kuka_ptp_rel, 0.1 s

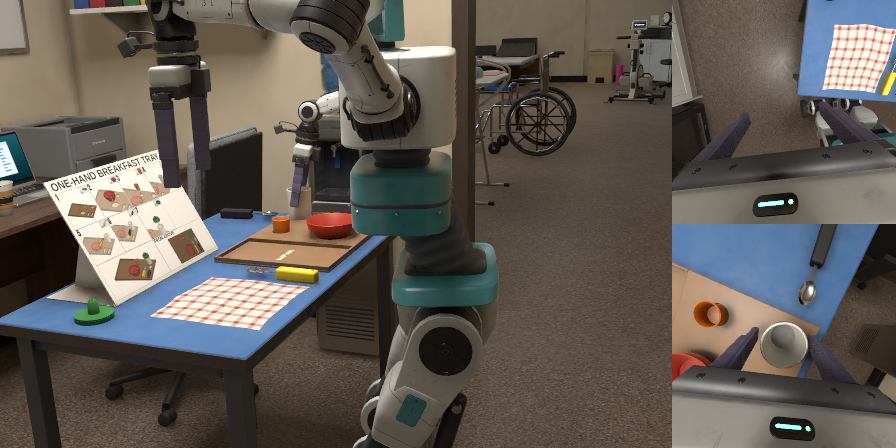R joints 84 91 -102 86 93 -61 -9, 399 -597 832, 21 1 -98, 4 -100 0, 92. L joints -6 120 24 112 124 -93 31, 348 366 1109, 0 0 -100, 0 -100 0, 128. Torso joints 356. Base. Camera -89 1482 1331, 17 -95 -26, -98 -17 -4

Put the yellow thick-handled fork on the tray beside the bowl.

R: PTP_REL {A1 0.86, A2 0.75, A3 1.40, A4 0.83, A5 -0.42, A6 -2.22, A7 0.24}
L: PTP_REL {A1 0.06, A2 -0.05, A3 -0.03, A4 0.02, A5 -0.02, A6 -0.03, A7 0.00}
